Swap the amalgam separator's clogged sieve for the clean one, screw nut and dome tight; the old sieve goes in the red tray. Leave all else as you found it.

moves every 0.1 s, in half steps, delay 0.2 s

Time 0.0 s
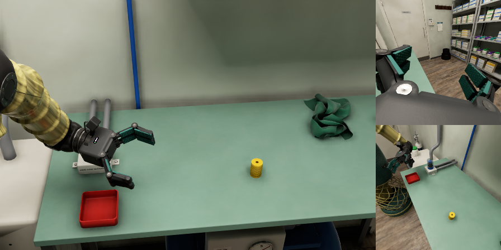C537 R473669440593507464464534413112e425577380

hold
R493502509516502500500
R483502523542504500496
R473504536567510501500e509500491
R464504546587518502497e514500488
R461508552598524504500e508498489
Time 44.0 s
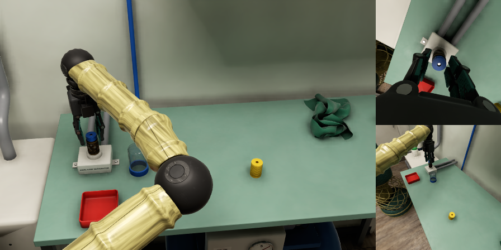C537 R427697501500600500593500537043e497652403

R500500500500566500500
R498498500500586500500e493474493
R498498500500598500500
R500500500500602500500e491470493
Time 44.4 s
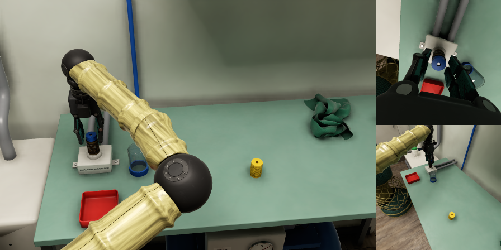C537 R427697501500600500600500493043e496649402

R500498500500600500500
R500500500500602500500e489470492
R500498500500604498500
R500498500500606500500e487466492
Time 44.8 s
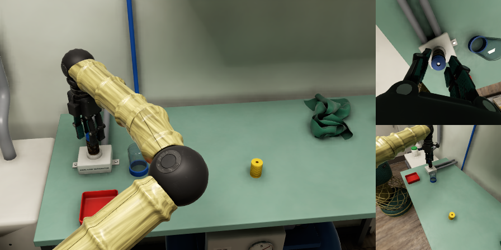C537 R427697501500600500566500425043e494642400

R498496500502606500500
R500500500500606500500e484464490
R498500498500606500500e483468492
R500500500500606500500
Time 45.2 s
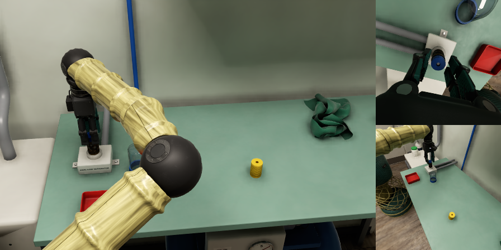C537 R428697501500600500501500400043e491636399

R500498500500606500500e477458491
R498498500500606500500
R500500500500606498500e473458492
R500498500500606498500
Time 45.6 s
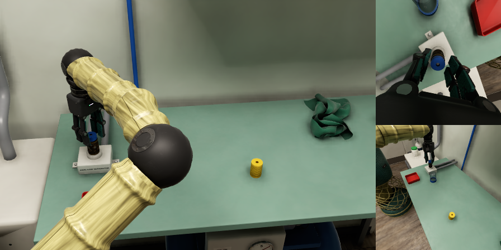C537 R427697501500600500421500438043e485625396

R498498500500608500500e468456490
R498498500500610500500
R500500500500610500500e460452492
R500498500502610500500e458454490
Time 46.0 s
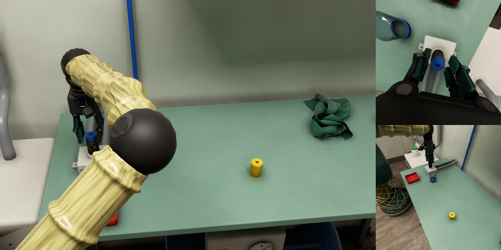C537 R427697501500600499400500506043e480618395

R500498500502612498500
R500498500500614500500e443448494
R498496500500614500500e443452496
R500498500500616500500
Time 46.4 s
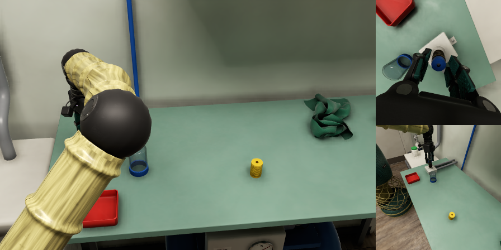C537 R427697501500600500448500585043e467604393

R500500498500618500500e425450499
R498498498500616498500e423454501
R498498500500616498500
R500498500500616500500e410458505
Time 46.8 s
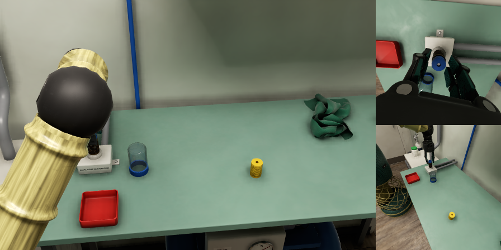C537 R427697501500600499534500594043e451593393

R498498500502608500500e418466504
R500500500502592498500
R500500500500564498460
R498500500500530500460e478494503
